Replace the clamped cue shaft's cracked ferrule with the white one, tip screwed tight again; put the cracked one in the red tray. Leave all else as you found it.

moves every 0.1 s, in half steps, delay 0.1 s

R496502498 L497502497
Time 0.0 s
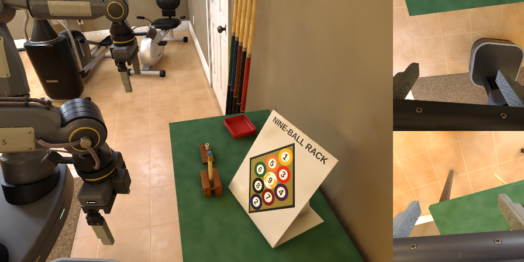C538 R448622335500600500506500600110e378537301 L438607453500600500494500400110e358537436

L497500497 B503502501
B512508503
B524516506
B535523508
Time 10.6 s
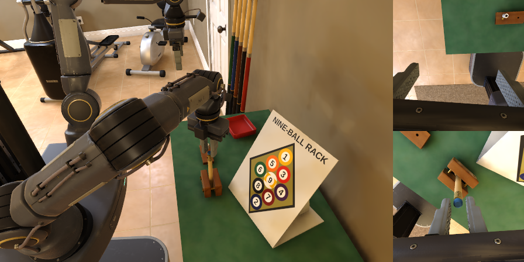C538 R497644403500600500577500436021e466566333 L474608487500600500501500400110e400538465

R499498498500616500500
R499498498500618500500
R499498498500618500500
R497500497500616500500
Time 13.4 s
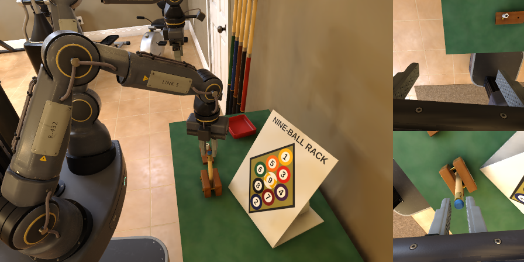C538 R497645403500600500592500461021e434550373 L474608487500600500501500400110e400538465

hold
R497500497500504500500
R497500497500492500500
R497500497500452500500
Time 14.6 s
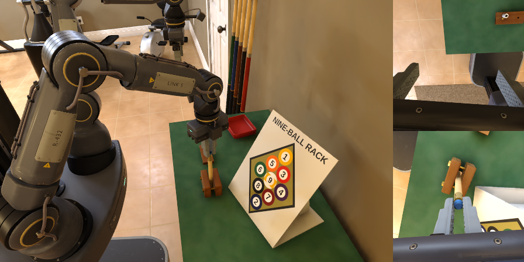C538 R497645403501600500577499563012e440549363 L474608487500600500501500400110e400538465

R495500497498382501500
R495500497498386501500
R495500497498382501500
R495500497498380501500
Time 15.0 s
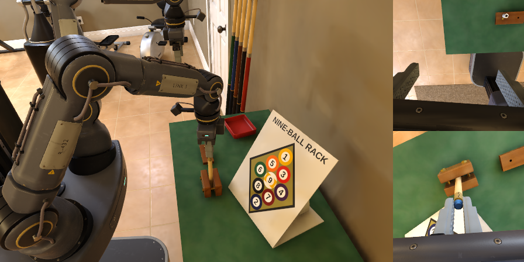C538 R498645403501600500504500600012e445550356 L474608487500600500501500400110e400538465

R495500497500382503500
R495498497498382501500
R493498495498382501500
R495498494500384500500
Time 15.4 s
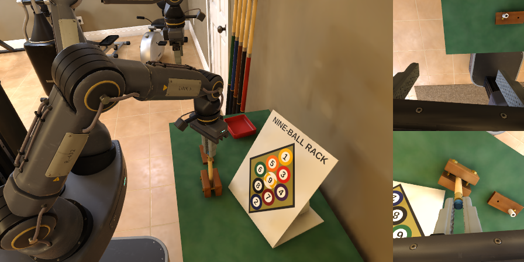C538 R497645403501600500426500567012e450552350 L474608487500600500501500400110e400538465

R495498494498382501500
R496498495498384501500
R496498495498384501500
R496498495500384500500
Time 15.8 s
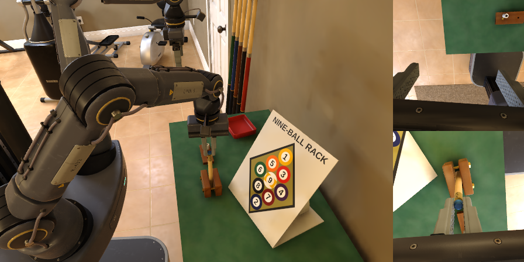C538 R497645403500600500401501488012e454554345 L474608487500600500501500400110e400538465

R496498495500384500500
R496498495500382500500
R496498495500384500500
R496498495500384500500
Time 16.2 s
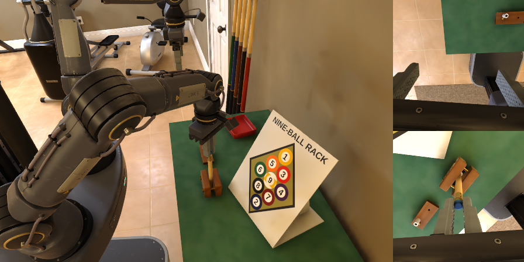C538 R497645403500600500444500417012e459558340 L474608487500600500501500400110e400538465

R496496495500384500500
R497496497500384500500
R497494497500384500500
R497492497500384500500
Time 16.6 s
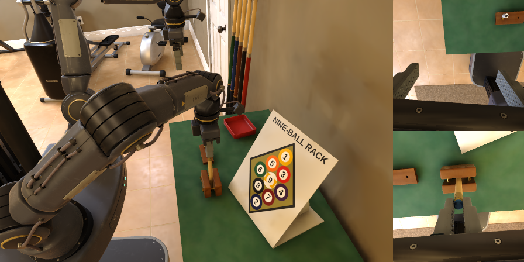C538 R497645403500600500526500403012e463562336 L474608487500600500501500400110e400538465

R497492497500392500500
R497492497500432500500
R497492497500476500500
R497492497500496500500
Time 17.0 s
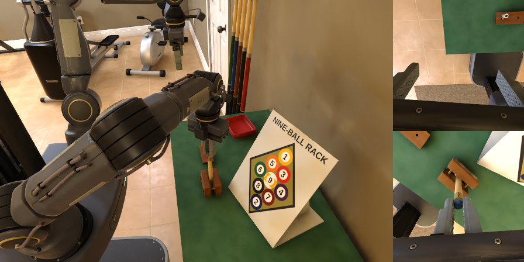C538 R497645403500600500584500445012e466567333 L474608487500600500501500400110e400538465

hold
R497492497500500500510
R497492497500500500509
hold
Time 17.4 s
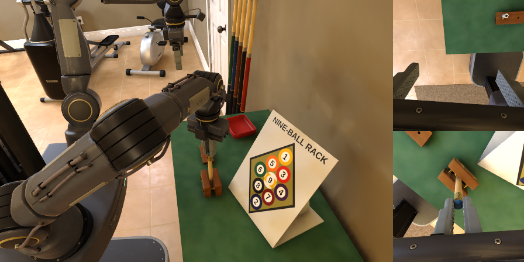C538 R497645403500600500584500446012e466567333 L474608487500600500501500400110e400538465

hold
hold
R497496500500502500500
R497500500500510500500
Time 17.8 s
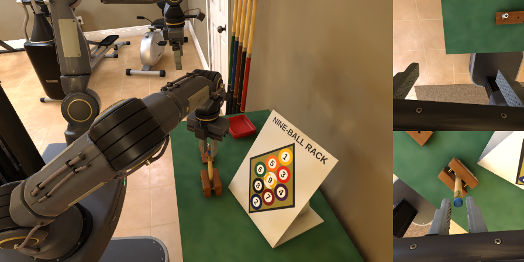C538 R497644403500600500584500446021e466566333 L474608487500600500501500400110e400538465

R499500498500548500500
R497500497500590500500
R499498498500614500500
R499498498500616500500
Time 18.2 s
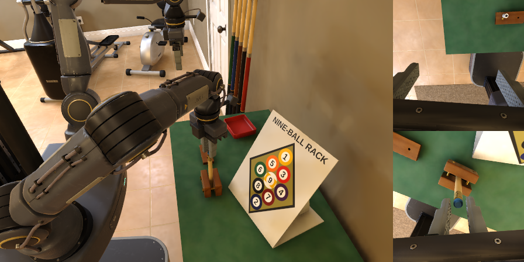C538 R497644403500600500553500415021e464564334 L474608487500600500501500400110e400538465

R499498498500616500500e486484515
R497500497500618500500
R497500497500616500500
R497498497500620500500
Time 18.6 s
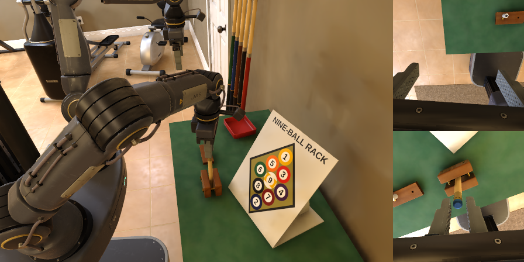C538 R497644403500600500471500404021e461560338 L474608487500600500501500400110e400538465

R497498500500618500500
R499498498500618500500
R499500498500616500500
R497500497500618500500
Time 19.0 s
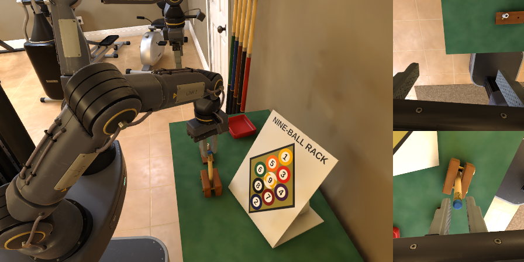C538 R497644403500600500409500459021e456556342 L474608487500600500501500400110e400538465

R497500497500618500500
R499498498500618500500
R499498498500616500500
R499498498500618500500
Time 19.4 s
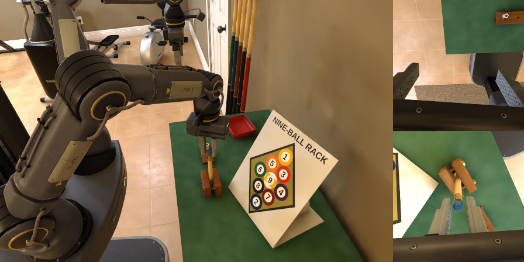C538 R497644403500600500409500542021e452553347 L474608487500600500501500400110e400538465

R497500497500618500500
R497500497500618500500
R497498500500618500500
R497498500500616500500
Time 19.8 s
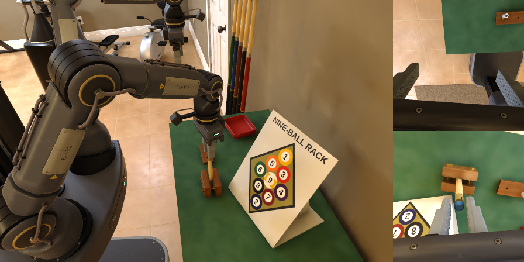C538 R497645403500600500474500596021e447550353 L474608487500600500501500400110e400538465

R499500498500614500500
R497500497500618500500
R497500497500616500500
R497500497500618500500
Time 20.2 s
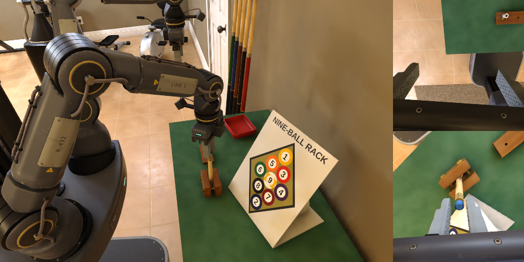C538 R497645403500600500555500584021e443549359 L474608487500600500501500400110e400538465

R499500498500618500500
R499498498502616499500
R499498498502614499500
R497500497500618500500
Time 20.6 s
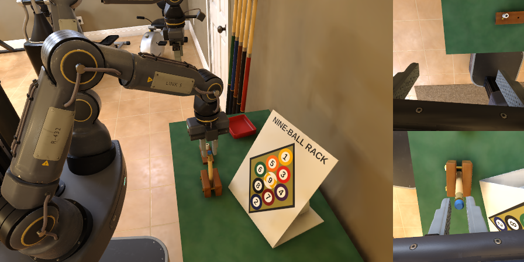C538 R497645403500600500599500513021e438549366 L474608487500600500501500400110e400538465

R499500498500616500500
R499498498500610500479
R499498498500568500500
R499498498500524500500
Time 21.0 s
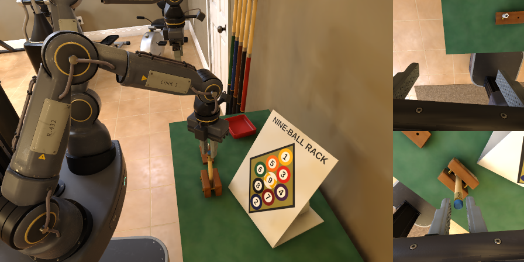C538 R497645403500600500579500438021e433550374 L474608487500600500501500400110e400538465

hold
R497500497
hold
R497500497500492500500
R497500497500452500500
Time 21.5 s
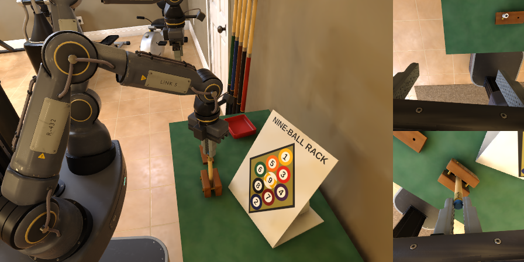C538 R497645403500600500576500435012e433551375 L474608487500600500501500400110e400538465

R497500497500410500500
R496500498500388500500
R496500498500384500500
R496500498500384500500
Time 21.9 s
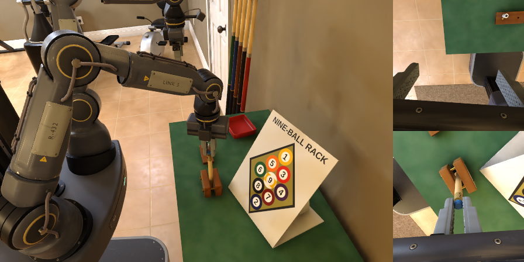C538 R497645403500600500599500484012e436550370 L474608487500600500501500400110e400538465

R496500498500384500500
R496500498500382500500
R495500497500384500500
R495500497500384500500
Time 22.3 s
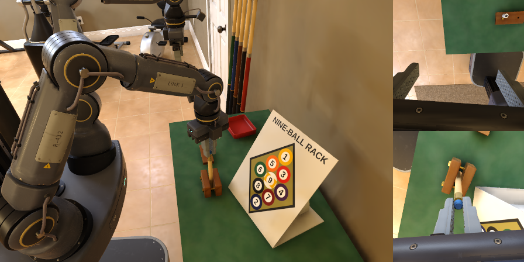C538 R497645403501600500577499564012e440549363 L474608487500600500501500400110e400538465

R495500497500384503500
R495500497498382501500
R495500497498384501500
R495500497498384501500
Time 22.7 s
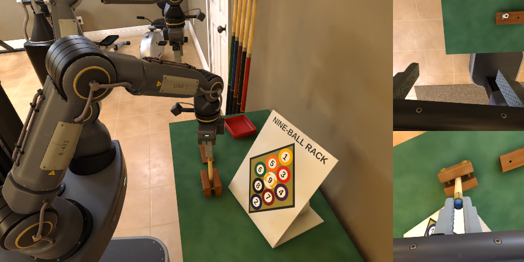C538 R498645403501600500502500600012e445550356 L474608487500600500501500400110e400538465

R493500495498382501500
R493500495498382501500
R493500495498382501500
R495500494498384501500
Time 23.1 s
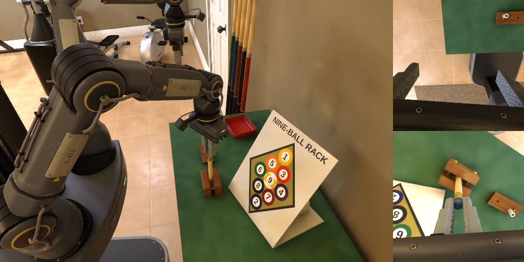C538 R497645403501600500425500567012e450552350 L474608487500600500501500400110e400538465

R495500494498382501500
R495500494498382501500
R495500494498382501500
R496500495498382501500
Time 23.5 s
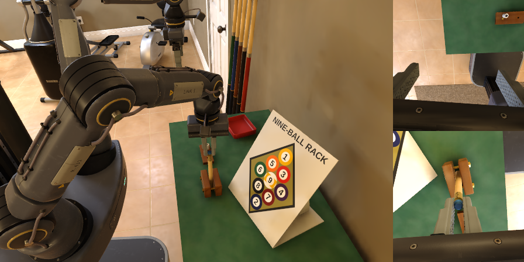C538 R497645403501600501401501489012e454555344 L474608487500600500501500400110e400538465

R496500495498384501500
R496500495500384500500
R498498494500382500500
R498498494500384500500
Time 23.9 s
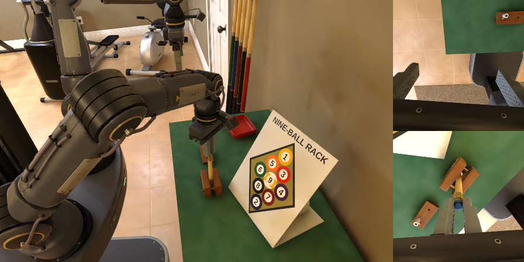C538 R497645403500600501454501411012e460559339 L474608487500600500501500400110e400538465

R498496494499384498500
R496496495499384498500
R497494497500384500500
R497494497498382501500
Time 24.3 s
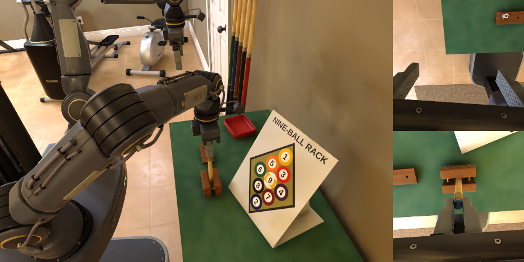C538 R497645403501600500526500403012e463563336 L474608487500600500501500400110e400538465

R497492497500390500500
R497492497500430500500
hold
hold
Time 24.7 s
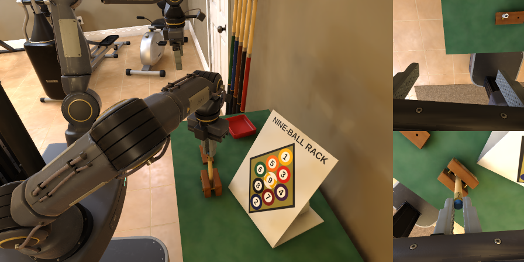C538 R497645403500600500584500446012e466567333 L475608487500600500501500400110e400538465

hold
R497492497500500500510
R497492497500500500509
hold
hold
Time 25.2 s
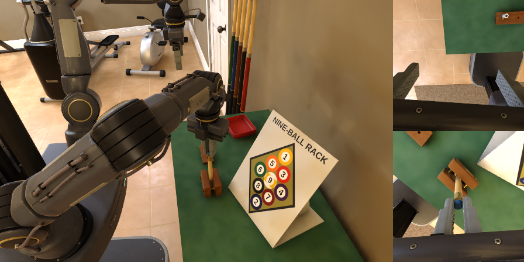C538 R497644403500600500585500447016e466567333 L474608487500600500501500400110e400538465

R497500500500528500500
R499500498500572500500
R499500498500604500500
R497500497500616500500
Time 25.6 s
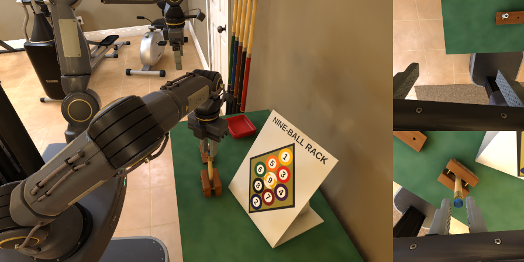C538 R497644403500600500570500429021e465565334 L474608487500600500501500400110e400538465

R497498500500618500500
R499498498500618500500
R499498498500618500500e485484513
R497500497500618500500
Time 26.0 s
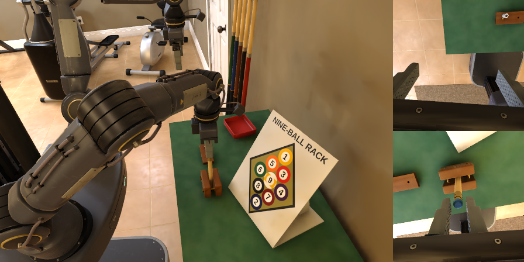C538 R497644403500600500492500400021e461560338 L474608487500600500501500400110e400538465

R497500497500614500500
R499500498500616500500
R499498498500618500500
R499498498500618500500
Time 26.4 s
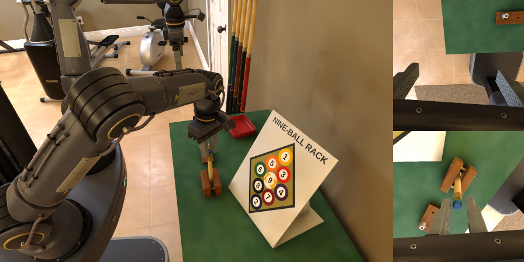C538 R497644403500600500420500440021e457557341 L474608487500600500501500400110e400538465

R497498497500616500500
R497500497500618500500
R497500497500618500500
R499498498500614500500
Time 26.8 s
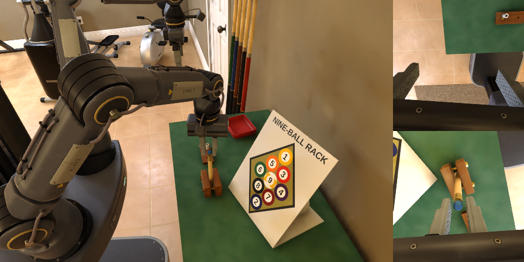C538 R497644403500600500405500532021e452553348 L474608487500600500501500400110e400538465

R499498498500616500500
R499498498500618500500
R497500497500616500500
R499500498500618500500
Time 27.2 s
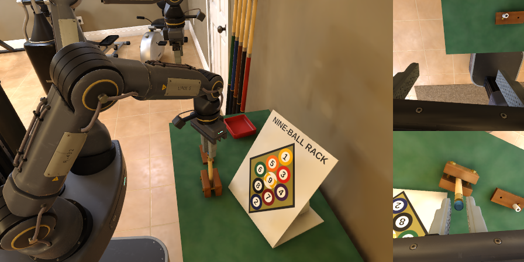C538 R497644403500600500452500588021e448551352 L474608487500600500501500400110e400538465

R499500498500616500500
R499498498500618500500
R497498497500616500500
R496500498500618500500
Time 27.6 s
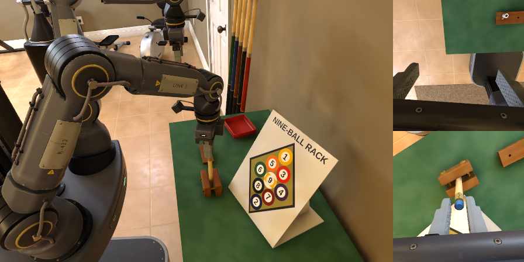C538 R497644403500600500535500594021e443549358 L474608487500600500501500400110e400538465

R496500498500616500500
R499500498500618500500
R499500498500616500500
R499500498500618500500
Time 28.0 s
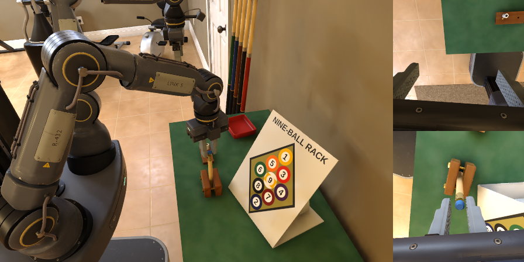C538 R497645403500600500594500535021e439549365 L474608487500600500501500400110e400538465

R497500497500616500500
R497498497500618500500
R497498497500592500479
R499498498499546498500
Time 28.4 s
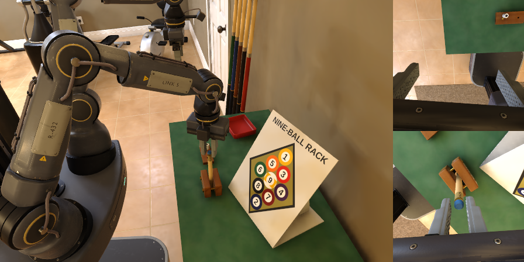C538 R497645403500600500583500444021e433551374 L474608487500600500501500400110e400538465

hold
R499500498500500500500
hold
hold
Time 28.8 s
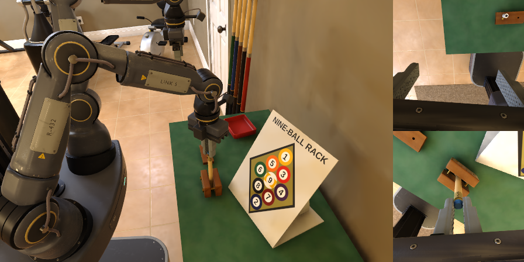C538 R497645403500600500576500435012e433551375 L474608487500600500501500400110e400538465

R499500498502474499500
R499500498502428499500
R497500500500396500500
R497500500500384500500
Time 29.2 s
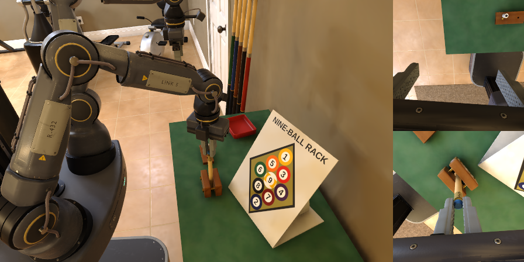C538 R497645403500600500593500464012e434550372 L474608487500600500501500400110e400538465

R496500498500384500500
R496500498501382502500
R494500500501384502500
R494500500500382500500
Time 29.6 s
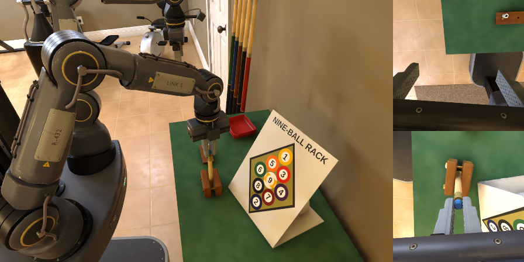C538 R498645403501600500588499547012e439549365 L475608487500600500501500400110e400538465

R494500500498384501500
R493500498500382503500
R493500498500382503500
R493500498498384501500
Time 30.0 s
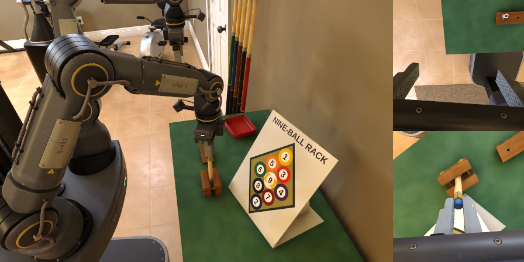C538 R498645403501600500512500599012e445550356 L475608487500600500501500400110e400538465

R492500497498384501500
R493500495500384503500
R493500495500382503500
R493498495498384501500
